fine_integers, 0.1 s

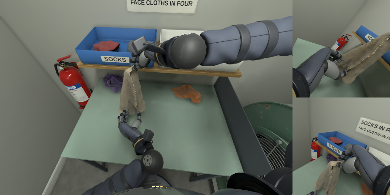R 488 -3 1217, 22 46 -86, 94 14 31, 0, tips 17 40 124, 23 55 126, 5 53 125, -12 47 122, -28 49 109. L 409 28 1025, 95 -20 -26, -21 -98 0, 33, tips 15 -23 125, 21 -71 126, 4 -71 125, -12 -72 122, -28 -74 109. Base. Head -6 52. Camera 126 -9 1487, 62 -6 -78, -10 -100 0
48790,-281,121748,-18208,-22773,-7757,0,1725,4015,12353,2314,5492,12609,529,5301,12543,-1221,4727,12182,-2783,4913,10918,40872,2777,102520,23818,-2548,18333,3338,1477,-2268,12450,2118,-7104,12568,410,-7108,12506,-1241,-7212,12162,-2773,-7378,10927,0,0,0,-985,9003

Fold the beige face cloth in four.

48754,-212,121796,-18213,-22783,-7758,0,1979,7421,10451,1888,3284,11558,428,4221,11925,-1221,4768,12183,-2764,4976,10915,41129,2463,102514,23872,-2486,18308,3371,1488,-2237,12455,2115,-7094,12546,413,-7124,12512,-1245,-7210,12165,-2764,-7383,10926,-7,0,5,-1007,8993
